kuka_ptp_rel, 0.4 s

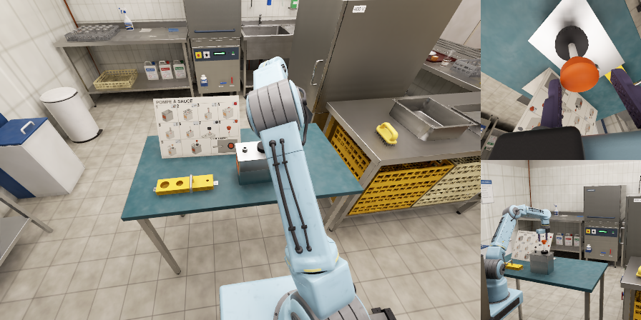R joints -16 43 -35 69 -2 89 77, 666 -18 1135, 0 1 -100, -86 51 0, 54. Torso joints 587. Base. Camera 21 174 1579, 71 -9 -70, -13 -99 0

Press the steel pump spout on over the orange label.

PTP_REL {A1 -3.80, A2 -2.52, A3 5.48, A4 -0.12, A5 -5.23, A6 0.61, A7 -13.23}
GRIP(26.5)
